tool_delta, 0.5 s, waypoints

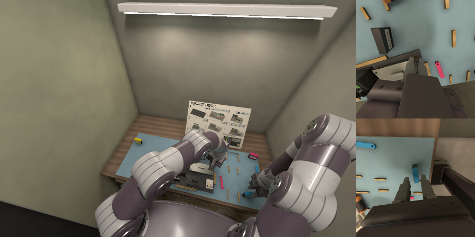R 383 740 216, 0 100 0, -2 0 -100, 30. L 213 786 374, -1 100 0, 74 0 -67, 12. Base. Camera 838, 0 70 71, 100 0 0

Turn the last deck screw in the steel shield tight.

L500500500500499373500 B500500500
